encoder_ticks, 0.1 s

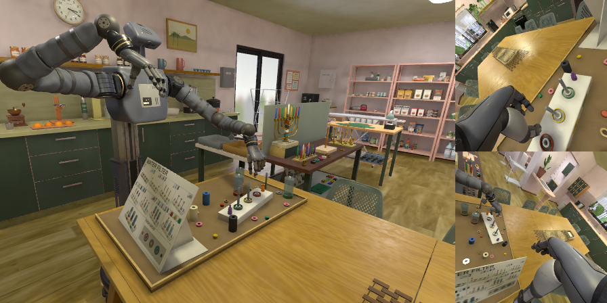R joints 103 76 -68 117 100 -83 14, 445 -298 1325, 0 0 -100, 87 50 0, 96, tips 15 -12 123, 21 106 124, 4 106 125, -13 107 122, -28 104 102. L joints 47 29 -51 72 55 -54 -6, 647 157 942, 0 1 -100, -82 58 1, 16, tips 15 -24 125, 15 -67 125, 6 -43 74, -10 -40 66, -22 -40 59. Torso joints 838. Base. Camera 1123 -863 1361, -50 82 -27, 85 53 3
3217,2916,1270,3374,3186,1105,2206,96,15,-12,123,21,106,124,4,106,125,-13,107,122,-28,104,102,2585,2376,1468,2868,2671,1430,1975,16,15,-24,125,15,-67,125,6,-43,74,-10,-40,66,-22,-40,59,838,0,0,2048

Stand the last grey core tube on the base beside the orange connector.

3216,2917,1270,3375,3186,1107,2206,96,15,-12,123,21,106,124,4,106,125,-13,107,122,-28,104,102,2554,2435,1495,2882,2696,1449,1957,14,15,-27,124,15,-66,125,6,-43,74,-10,-40,66,-21,-40,59,838,0,0,2048
